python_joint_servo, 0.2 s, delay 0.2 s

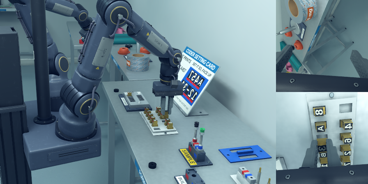R joints -15 16 -16 112 -20 54 -67, 398 -244 58, 0 0 -100, -98 21 0, 15. L joints 40 -27 18 127 -33 29 100, 349 408 208, 58 41 -71, -74 -11 -66, 110. Torso joints 479. Base. Camera -262 -1289 602, 42 83 -36, 90 -44 4
right.servo_j([-0.255, 0.273, -0.280, 1.954, -0.344, 0.947, -1.166])
right.gripper.move(0.015)
left.servo_j([0.693, -0.470, 0.307, 2.212, -0.580, 0.507, 1.749])
left.gripper.move(0.110)
torso.move(0.479)
base.move(0.000, 0.000, 0.000)

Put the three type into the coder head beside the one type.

right.servo_j([-0.421, 0.274, -0.218, 1.961, -0.338, 1.015, -0.955])
right.gripper.move(0.008)
left.servo_j([0.693, -0.470, 0.307, 2.213, -0.580, 0.506, 1.749])
